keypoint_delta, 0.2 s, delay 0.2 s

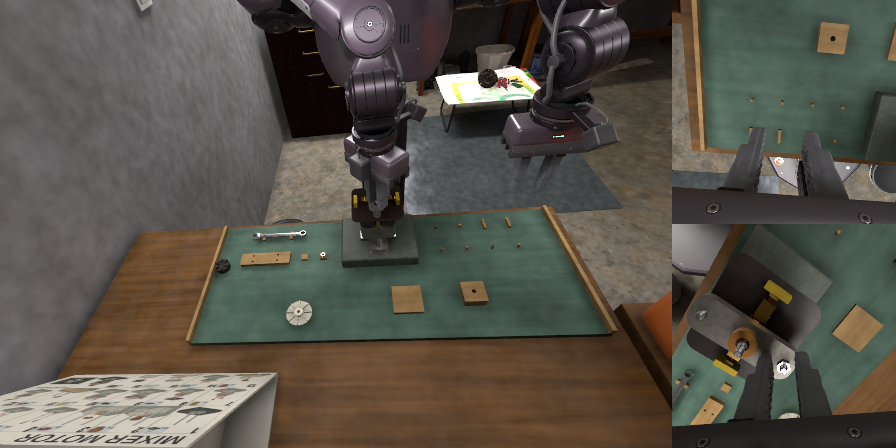R 24 427 444, 0 100 0, 63 0 -78, 17. L 273 394 413, 0 100 0, -100 0 3, 30. Base. Camera 623, -9 74 67, 99 13 0

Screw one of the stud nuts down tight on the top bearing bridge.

R499500500507500492495500508 L500500500 B500500500
